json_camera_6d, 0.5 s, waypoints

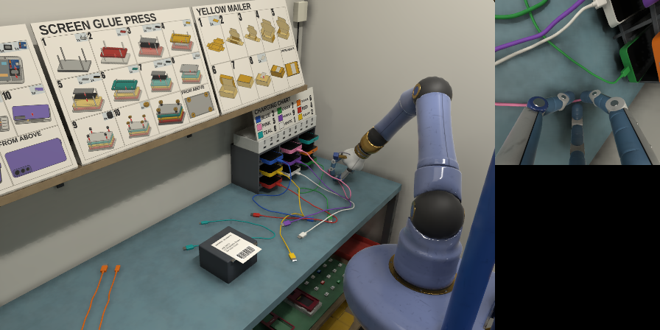R 341 41 1571, -44 57 70, 26 -67 70, 11, tips 0 -13 147, 12 7 147, -12 7 147. Base. Camera 759, 0 -89 -45
{"arm": {"position": [0.341, 0.041, 1.571], "rotation": [-0.862, -0.486, -0.146, 0.257, -0.666, 0.700], "gripper": 0.011, "thumb": [0.000, -0.013, 0.147], "index": [0.012, 0.007, 0.147], "middle": [-0.012, 0.007, 0.147]}, "base": [0.000, 0.000, 0.000]}

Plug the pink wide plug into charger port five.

{"arm": {"position": [0.370, 0.054, 1.549], "rotation": [-0.862, -0.486, -0.145, 0.258, -0.666, 0.700], "gripper": 0.000, "thumb": [0.000, -0.004, 0.146], "index": [0.003, 0.002, 0.146], "middle": [-0.003, 0.002, 0.146]}, "base": [0.000, 0.000, 0.000]}
